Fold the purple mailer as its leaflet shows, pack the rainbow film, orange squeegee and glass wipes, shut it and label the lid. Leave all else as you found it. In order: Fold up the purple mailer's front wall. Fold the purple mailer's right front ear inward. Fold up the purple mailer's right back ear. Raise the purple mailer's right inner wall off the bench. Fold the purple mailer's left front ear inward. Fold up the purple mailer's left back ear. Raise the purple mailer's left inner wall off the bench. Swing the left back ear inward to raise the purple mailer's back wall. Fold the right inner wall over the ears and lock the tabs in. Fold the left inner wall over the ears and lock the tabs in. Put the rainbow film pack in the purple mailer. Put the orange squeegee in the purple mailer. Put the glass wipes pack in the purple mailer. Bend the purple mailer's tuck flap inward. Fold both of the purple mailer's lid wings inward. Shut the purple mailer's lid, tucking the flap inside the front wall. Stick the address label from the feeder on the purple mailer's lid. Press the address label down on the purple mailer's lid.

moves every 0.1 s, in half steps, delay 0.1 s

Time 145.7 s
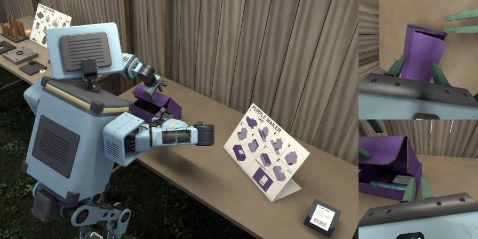C539 R505805626530533590595481476015e543759535 L485785644524590535450543425064e401733657

R534496499456460496500e503422438
R525496506461462496500e494422475 Le499500498
R521498512461464496500e484406514
R519498513463466496500e470382542
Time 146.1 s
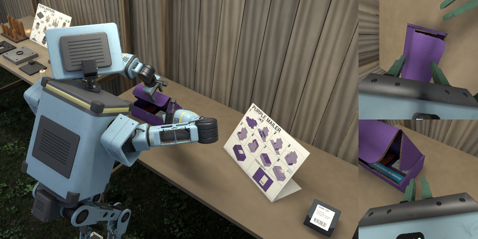C539 R512805626506559580596475511015e544741521 L485785644524590535450543425064e401733657

R516496511470472497500e465394547
R515500506478482497500e472434537
R512498504482486497500e482462523
R510500505482486497500e488480521
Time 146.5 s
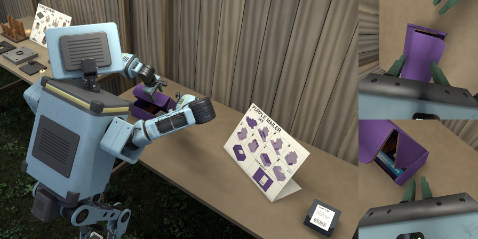C539 R515804628494574567591477534015e538721529 L485785644524590535450543425064e401733656

R509500508484484497500e492488520
R509498508484484497500e497500516
R508500506482486497500
R508502506482484497500
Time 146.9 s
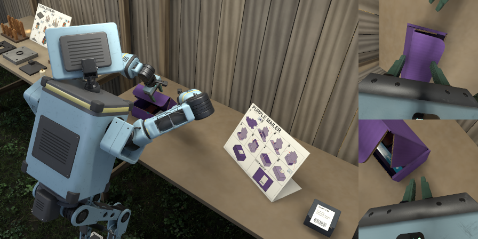C539 R518803630489582556586480546015e536718533 L485785644524590535450543425064e401733657

R516500511473474496500e513544525
R525498519460464494500e504546556
R530496532458460493500e487538589
R532494559470464491500e475536601
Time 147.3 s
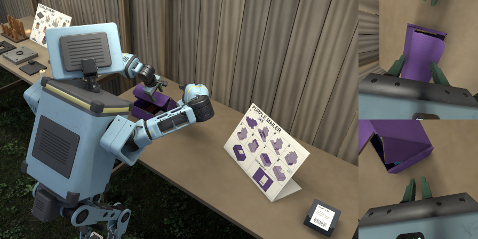C539 R522803633483593532574491567015e537726540 L485785644524590535450543425064e401733657

R538494578483474487503
R538494584493482485500
R538492589499486485500
R527498594507490489500
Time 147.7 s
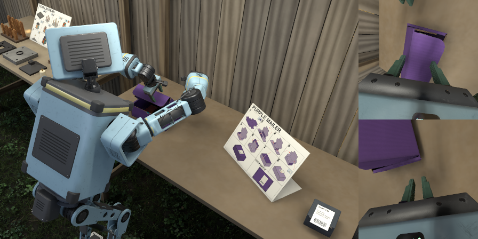C539 R530802649486597518559494580018e530733562 L485785644524590535450543425064e401733656

R506506606520492491500e446534573
R486516610533494491513e457532554
R469522609540496493500e469538540
R458530596535496497513e468540536
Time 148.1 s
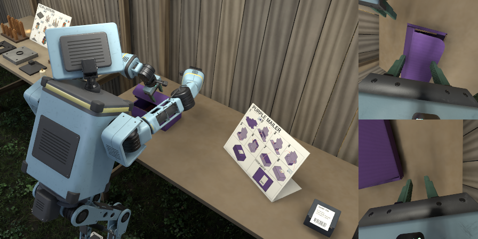C539 R529804672489594532553478582031e519741578 L485785644525590535450543425064e401733656

R448544572523498499500e467538534
R444548552512500498517e465534528
R444548535e466528524
R454538520502500499520e476516516
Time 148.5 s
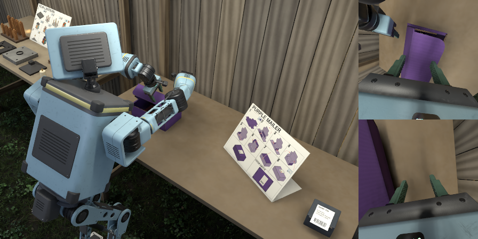C539 R517813686489589545552467579062e511750586 L485785644524590535450543425064e401733657

R472526505
R487512498
hold
hold
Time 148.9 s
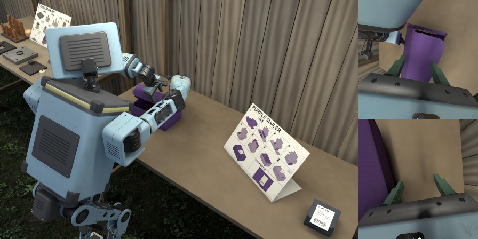C539 R511818687489589545552466579078e508752588 L485785644524590535450543425064e401733656

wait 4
L501502502
hold
hold
hold
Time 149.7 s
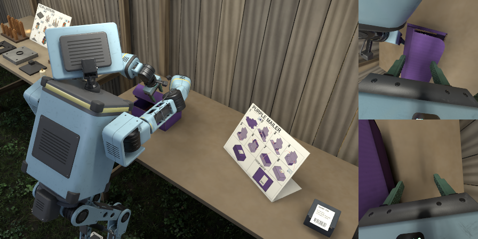C539 R511818687489588545552466579078e508752588 L485785644524590535450543425064e401733657

R500500500500502500500 L504524505501500502500
R501500497 L506548511
R502502499500502500500 L510554518501502502500
L511548522
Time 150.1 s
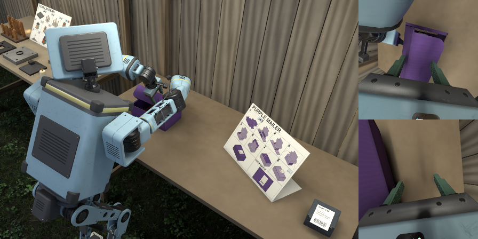C539 R511818687489588545552466578078e509752588 L486790645524591535450542425064e402736657

R500500500 L507548515
L502548506
L497548499e503518501
L496546493
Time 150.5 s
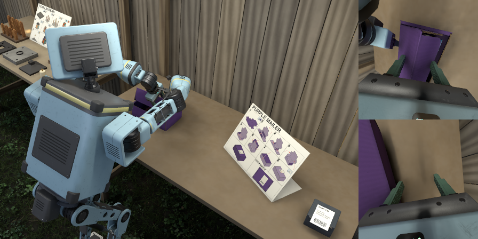C539 R512818687490588546553466578078e509752587 L487800648524591535449542425065e403742657

L492538490499500503500
L491528486497500503511
L489518485493500504500
L487510481491500505522
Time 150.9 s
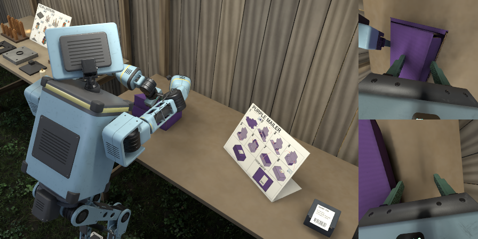C539 R512818687490588545553466578078e509752587 L486807646523591535449542425071e403745657

L487520479486500509500
L488530483483500512503
L491538486487500511500
L495536491
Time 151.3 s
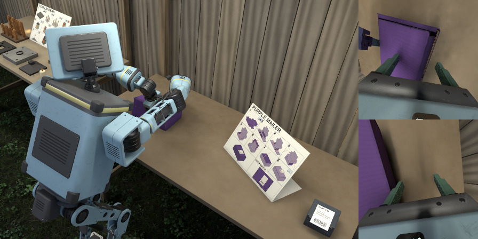C539 R512818687490588545553466578078e509752587 L483811642518595527447532422094e403748658

L496528495
L499518496
hold
L499504498
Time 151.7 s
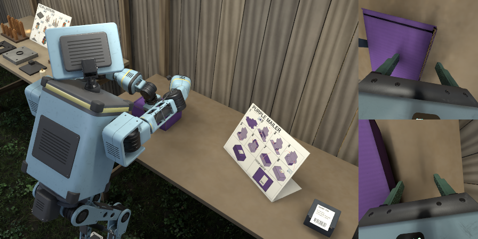C539 R512818687490588545553466578078e509752587 L482817641516595525447530421094e404751658

hold
hold
R518470496500500500472 L499466498e496476501
R539440489 L500430500498496501460e497456499
R549426475502500499500 L505424509497486497460
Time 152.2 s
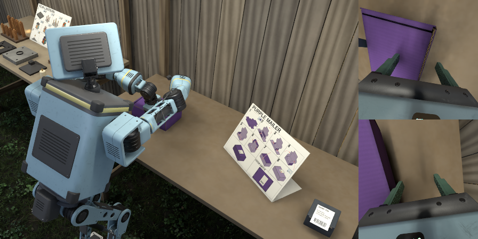C539 R513816687490589545553466578073e509751587 L482815641516596525446529421093e404750658

R549432458501500497467 L506446517496474493460
R558448441503500495500 L509466528492458490460
R565462428504498492500 L514478535490448489464
R570478418506498492500e565462411 L515486537489444487500e502502499
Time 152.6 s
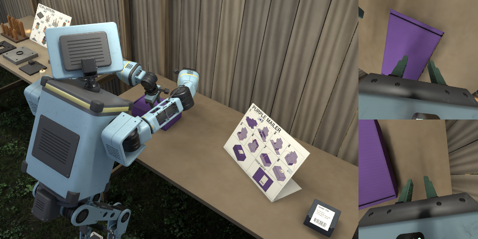C539 R524801678492588547552464577026e520740577 L483802645516596524464529411045e403744658

R572486413509498489500e559466405 L515488537491442486500e503498497
R573490410509498489500e553476400 L513488538491440486500e505498496
R573490410509500489500e546484403 L513488538489440487500
R574490412509500489500e538490399 L515488537489442487500
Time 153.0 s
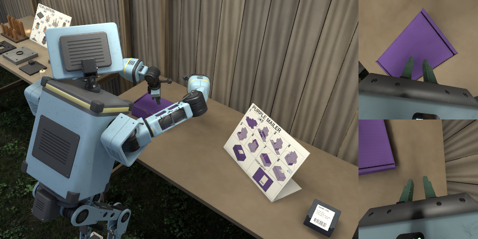C539 R540798659498585552548455576026e533734556 L487799653515596524509523403024e404744657

R572492411507498489500e533502403 L515490537491442486500
R573490410507498489500 L515488537491442486500
R573490410509498489500 L513488538491442486500
R574490412509498489500 L512490536491444486500
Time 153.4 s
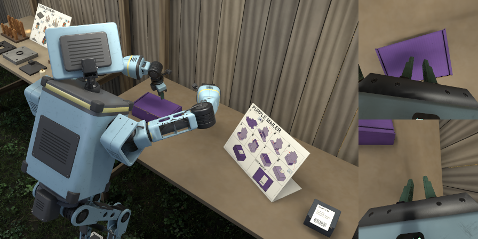C539 R556795640505582557543446573026e541733534 L490796661514596523552512416024e405745656

R574488412508500487500 L513490534492450488500
R574490412508500487500 L510492524493462492500
R572490413509498489500 L505496515496476493500
R572490411507498489500 L503498508499488496500
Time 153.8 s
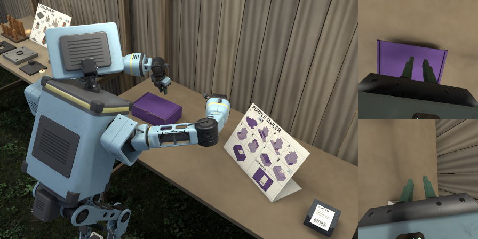C539 R572793620512577563537438569026e543739513 L492794668514597522580502440024e408746654

R573490410507498489500
R574490412509500489500
R574490412509500489500
R574490412509498489500
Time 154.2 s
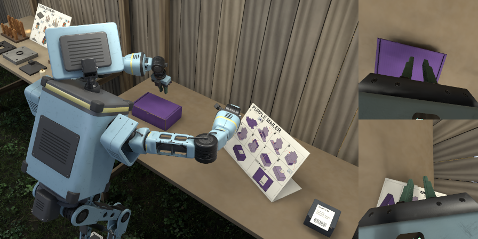C539 R588791600518571568531431565026e541746496 L493794669514597522583500444024e408746654

R574488412508498487500
R571490415508500487500
R565490424509500489500
R548494442506500492500
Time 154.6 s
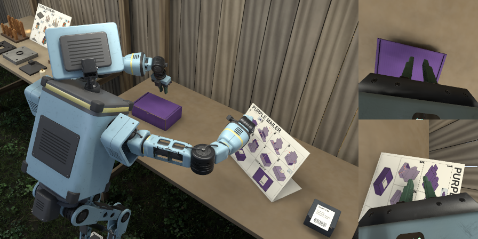C539 R604788581523565572523424561026e538750486 L493794669514597522583500444024e408746654

R530496465503500495500
R516498484501500497500
hold
R500500500
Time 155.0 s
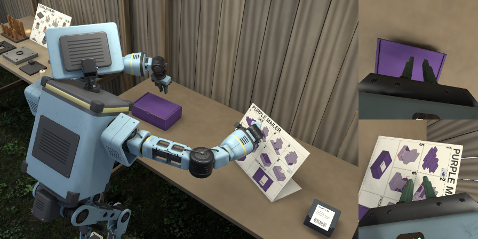C539 R612787572526562574520421559026e537751484 L493794669514597522583500444024e408746654

hold
hold
B500498499
B499494497
B498490495
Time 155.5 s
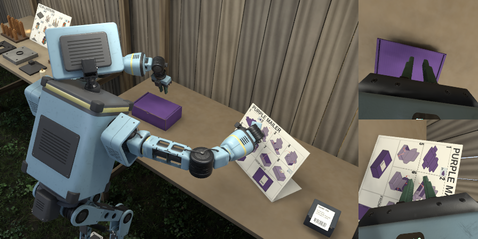C539 R612787571526562574520421559026e537751484 L493794669514597522583500444024e408746654

B498486493
B497482491
B497479490
B496476488
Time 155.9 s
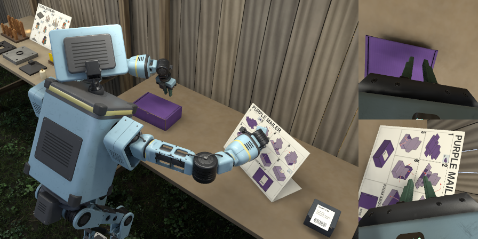C539 R618787562528562573521421558026e540751477 L501794662515597521582500442024e415746650

B496473487
B495470485
B495468484
B495466483
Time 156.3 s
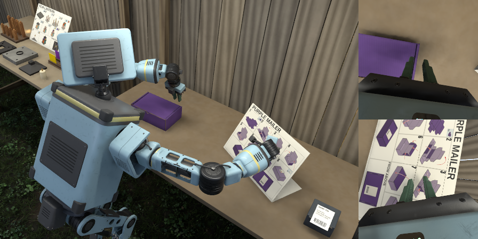C539 R628787544531562572524421557026e546751463 L515794649516597521579500439024e428746641

B494464482
B494463482
B494462482
B494462481
